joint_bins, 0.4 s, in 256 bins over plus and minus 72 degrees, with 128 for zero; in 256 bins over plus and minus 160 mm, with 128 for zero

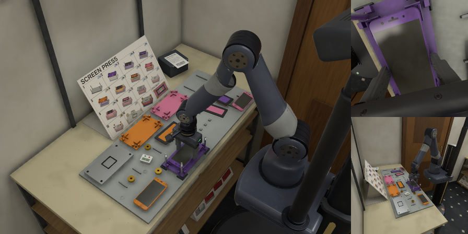R joints -16 39 107 0 33 -75, 414 100 50, 0 0 -100, 100 0 0, 69. Torso joints 556. Base. Camera -93 852 1153, 42 -57 -71, -80 -60 -1

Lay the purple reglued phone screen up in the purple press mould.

128 131 128 128 125 128 140 128 128 128 128
